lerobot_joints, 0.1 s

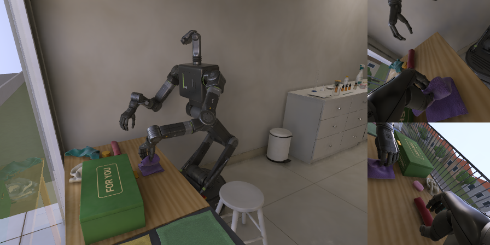R joints 33 20 -32 104 28 -77 11, 519 -87 864, 8 5 -100, 88 46 10, 44, tips 15 17 124, 21 77 126, 4 77 125, -13 78 122, -28 80 109. L joints 49 30 -37 58 82 -83 -81, 530 234 777, 0 0 -100, -2 100 0, 3, tips 17 -42 122, 22 -60 125, 4 -60 124, -13 -56 121, -28 -57 109. Torso joints 297. Base. Camera 1001 1274 1419, -53 -77 -35, -82 57 -1
{"right_j1.pos": 33.4, "right_j2.pos": 19.7, "right_j3.pos": -31.7, "right_j4.pos": 103.9, "right_j5.pos": 27.6, "right_j6.pos": -76.6, "right_j7.pos": 11.2, "right_grip.pos": 46, "right_thumb_x.pos": 15.3, "right_thumb_y.pos": 17.3, "right_thumb_z.pos": 124.1, "right_index_x.pos": 20.9, "right_index_y.pos": 76.9, "right_index_z.pos": 125.5, "right_middle_x.pos": 4.0, "right_middle_y.pos": 76.7, "right_middle_z.pos": 125.1, "right_ring_x.pos": -12.8, "right_ring_y.pos": 77.7, "right_ring_z.pos": 121.8, "right_little_x.pos": -27.9, "right_little_y.pos": 79.9, "right_little_z.pos": 109.4, "left_j1.pos": 48.5, "left_j2.pos": 30.2, "left_j3.pos": -37.3, "left_j4.pos": 58.0, "left_j5.pos": 81.9, "left_j6.pos": -82.9, "left_j7.pos": -80.8, "left_grip.pos": 3, "left_thumb_x.pos": 16.8, "left_thumb_y.pos": -42.2, "left_thumb_z.pos": 122.0, "left_index_x.pos": 22.0, "left_index_y.pos": -60.2, "left_index_z.pos": 125.0, "left_middle_x.pos": 4.2, "left_middle_y.pos": -59.9, "left_middle_z.pos": 124.3, "left_ring_x.pos": -12.9, "left_ring_y.pos": -55.6, "left_ring_z.pos": 121.3, "left_little_x.pos": -27.7, "left_little_y.pos": -57.3, "left_little_z.pos": 108.8, "t1.pos": 297.3, "forward.pos": 0.0, "left.pos": 0.0, "turn_left.pos": 0.0}

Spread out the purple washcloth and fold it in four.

{"right_j1.pos": 33.4, "right_j2.pos": 19.7, "right_j3.pos": -31.7, "right_j4.pos": 103.9, "right_j5.pos": 27.6, "right_j6.pos": -76.6, "right_j7.pos": 11.2, "right_grip.pos": 46, "right_thumb_x.pos": 15.4, "right_thumb_y.pos": 17.3, "right_thumb_z.pos": 124.2, "right_index_x.pos": 20.9, "right_index_y.pos": 76.9, "right_index_z.pos": 125.6, "right_middle_x.pos": 4.0, "right_middle_y.pos": 76.4, "right_middle_z.pos": 125.1, "right_ring_x.pos": -12.8, "right_ring_y.pos": 77.5, "right_ring_z.pos": 121.8, "right_little_x.pos": -27.8, "right_little_y.pos": 80.2, "right_little_z.pos": 109.4, "left_j1.pos": 48.0, "left_j2.pos": 29.8, "left_j3.pos": -37.4, "left_j4.pos": 57.1, "left_j5.pos": 81.7, "left_j6.pos": -82.1, "left_j7.pos": -81.8, "left_grip.pos": 0, "left_thumb_x.pos": 19.1, "left_thumb_y.pos": -64.2, "left_thumb_z.pos": 110.8, "left_index_x.pos": 20.0, "left_index_y.pos": -44.6, "left_index_z.pos": 118.7, "left_middle_x.pos": 4.0, "left_middle_y.pos": -53.1, "left_middle_z.pos": 121.4, "left_ring_x.pos": -12.8, "left_ring_y.pos": -55.6, "left_ring_z.pos": 121.2, "left_little_x.pos": -27.6, "left_little_y.pos": -57.7, "left_little_z.pos": 108.8, "t1.pos": 297.3, "forward.pos": 0.0, "left.pos": 0.0, "turn_left.pos": 0.0}
